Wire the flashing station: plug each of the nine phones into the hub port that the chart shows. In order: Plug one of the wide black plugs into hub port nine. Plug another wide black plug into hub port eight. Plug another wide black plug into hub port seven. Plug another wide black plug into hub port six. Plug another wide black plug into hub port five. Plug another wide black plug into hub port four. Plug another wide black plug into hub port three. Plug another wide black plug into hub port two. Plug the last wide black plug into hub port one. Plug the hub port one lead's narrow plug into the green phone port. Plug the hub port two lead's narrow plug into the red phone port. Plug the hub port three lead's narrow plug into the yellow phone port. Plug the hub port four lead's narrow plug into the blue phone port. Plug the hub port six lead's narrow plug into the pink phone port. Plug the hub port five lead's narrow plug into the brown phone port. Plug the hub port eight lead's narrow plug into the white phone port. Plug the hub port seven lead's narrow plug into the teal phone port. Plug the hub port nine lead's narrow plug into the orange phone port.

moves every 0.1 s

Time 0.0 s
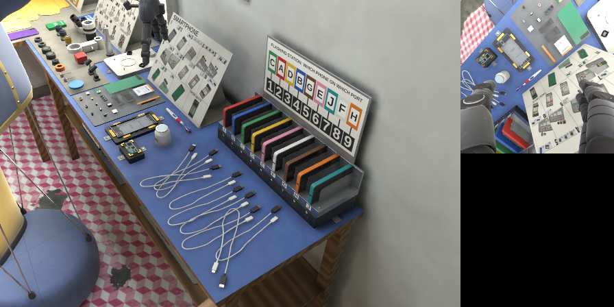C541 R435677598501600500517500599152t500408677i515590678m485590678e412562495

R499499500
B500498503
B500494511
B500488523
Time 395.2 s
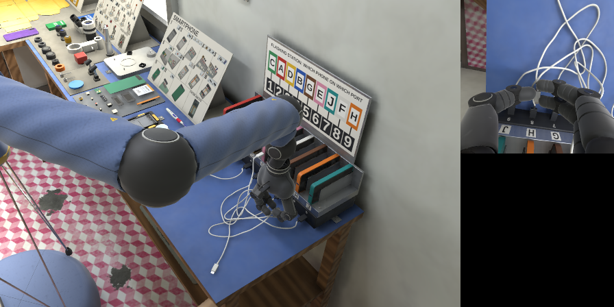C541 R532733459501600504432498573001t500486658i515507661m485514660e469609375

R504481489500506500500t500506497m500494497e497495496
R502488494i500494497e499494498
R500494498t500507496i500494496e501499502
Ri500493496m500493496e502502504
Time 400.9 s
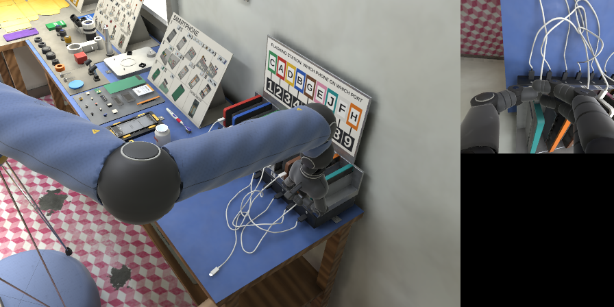C541 R552720458505595530438479575000t500489658i515501658m485515663e464608367

hold
hold
hold
R498498500
hold
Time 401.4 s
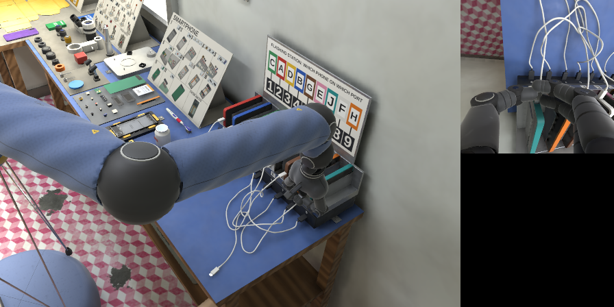C541 R552720458505595531438479575000t500489658i515501658m485515663e464608367

hold
R498497501
hold
R499498501
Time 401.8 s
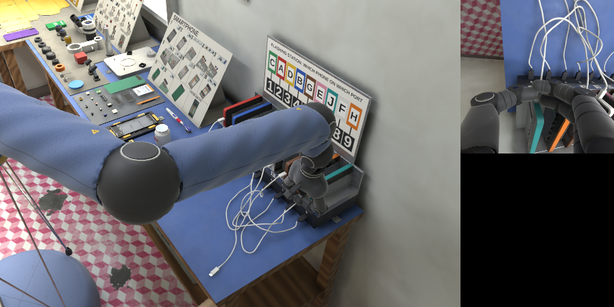C541 R551720459505595531438479575000t500489658i515501658m485515663e464608367

R500498501
R500498502
R500498502
hold
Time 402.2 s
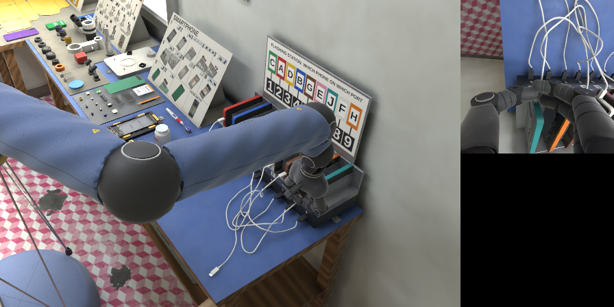C541 R552720459505595530438479575000t500489658i515501658m485515663e464608367

R500498501
hold
hold
R498497499
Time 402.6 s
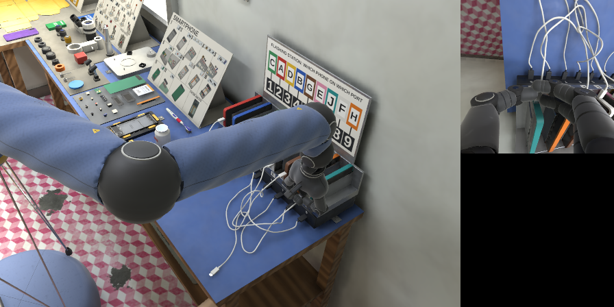C541 R552720459505595530438479575000t500489658i515501658m485515663e464608368

R496497498
R496498498
R497498499
hold
